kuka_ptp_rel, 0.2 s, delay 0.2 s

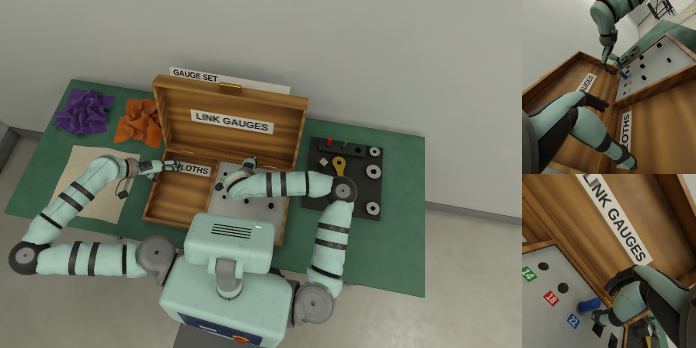R joints 117 31 -75 112 107 -125 141, 468 51 106, 9 -12 -99, 99 7 9, 37, tips 12 15 105, 17 64 105, 3 64 105. L joints 95 133 -83 131 164 -51 -44, 381 330 127, 15 -21 -97, -57 78 -26, 81, tips 13 10 103, 18 -89 104, 3 -90 105. Torso joints 148. Base. Camera 96 -82 1107, 35 9 -93, 25 -97 0

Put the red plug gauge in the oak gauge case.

R: PTP_REL {A1 -2.70, A2 7.43, A3 2.53, A4 4.62, A5 0.08, A6 2.02, A7 -3.91}
R: GRIP(36.2)
L: PTP_REL {A1 0.06, A2 0.10, A3 -0.18, A4 -0.05, A5 0.15, A6 -0.09, A7 -0.22}
